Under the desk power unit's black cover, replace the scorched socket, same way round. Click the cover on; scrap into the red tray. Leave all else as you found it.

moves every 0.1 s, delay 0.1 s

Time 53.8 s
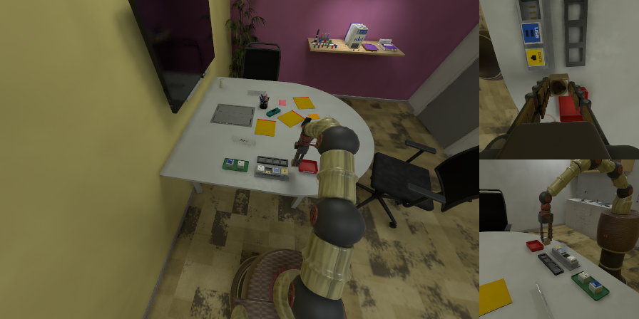C552 R600716416499600499518501598044e577589331

R553502507
R547507506500501499500
R533512504
R518514501
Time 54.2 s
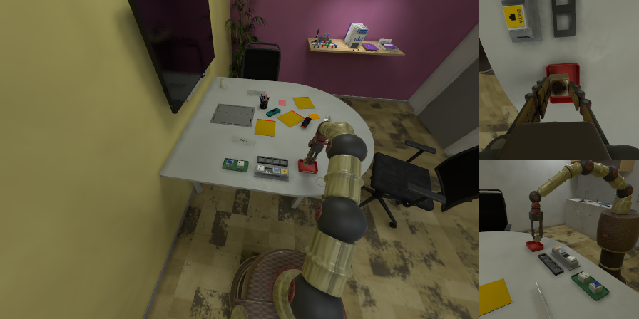C552 R622718420499600499520501598044e589599333

R506508500
hold
hold
hold
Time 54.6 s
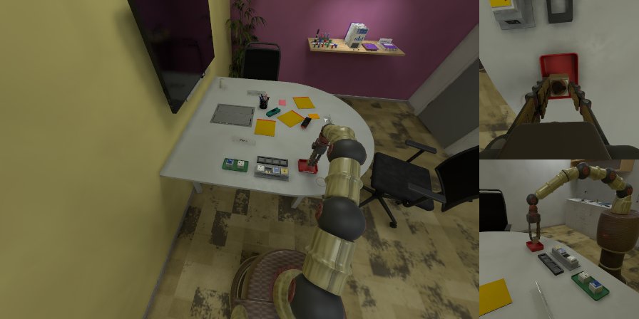C552 R627722420499600499520501598044e591604334

hold
hold
hold
R497498499
